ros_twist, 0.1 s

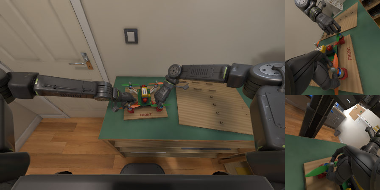R 454 -109 92, 0 0 -100, -68 74 0, 4, tips 15 26 90, 18 50 91, 5 36 60, -8 34 53, -18 33 48. L 443 79 91, 0 0 -100, -59 81 0, 12, tips 15 -22 90, 14 -57 91, 6 -36 62, -8 -33 56, -18 -32 50. Base. Head 0 50. Camera 132 1 563, 64 0 -77, 0 -100 0

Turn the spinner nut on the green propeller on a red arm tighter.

right_twist: {linear: {x: 0.000, y: 0.000, z: 0.000}, angular: {x: 0.00, y: 0.00, z: -0.77}}
right_gripper: {position: 0.000}
right_thumb: {thumb_x: -0.002, thumb_y: 0.009, thumb_z: -0.005}
right_index: {index_x: 0.002, index_y: -0.018, index_z: 0.002}
right_middle: {middle_x: 0.000, middle_y: 0.000, middle_z: 0.000}
right_ring: {ring_x: 0.000, ring_y: 0.000, ring_z: -0.015}
right_little: {little_x: 0.000, little_y: 0.000, little_z: 0.000}
left_twist: {linear: {x: 0.000, y: 0.000, z: 0.000}, angular: {x: 0.00, y: 0.00, z: 0.00}}
left_gripper: {position: 0.012}
left_thumb: {thumb_x: 0.000, thumb_y: 0.000, thumb_z: 0.000}
left_index: {index_x: 0.000, index_y: 0.000, index_z: 0.000}
left_middle: {middle_x: 0.000, middle_y: 0.000, middle_z: 0.000}
left_ring: {ring_x: 0.000, ring_y: 0.000, ring_z: 0.000}
left_little: {little_x: 0.000, little_y: 0.000, little_z: 0.000}
cmd_vel: {linear: {x: 0.000, y: 0.000}, angular: {z: 0.00}}
head: {pan: 0.00, tilt: 0.00}
